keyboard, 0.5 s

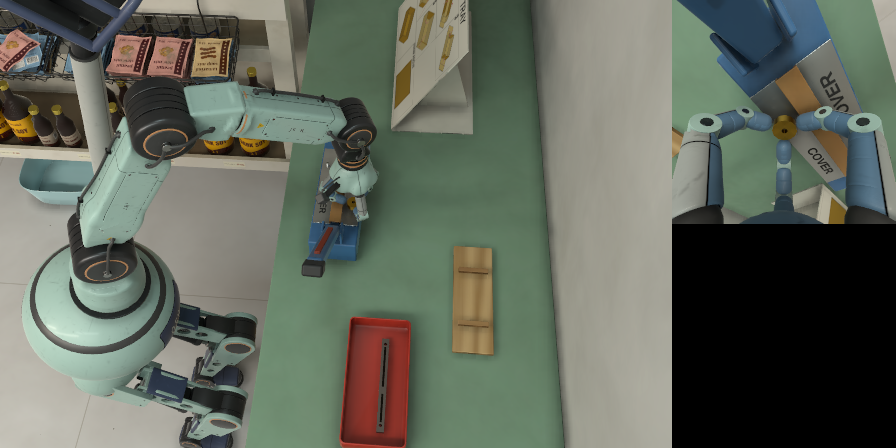R -8 1255 848, 0 100 -1, -30 1 95, 31, tips 0 -23 132, 20 12 132, -20 11 133. Base. Camera 1334, -3 84 54, 100 4 0

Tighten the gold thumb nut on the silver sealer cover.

> q60 j1 x1
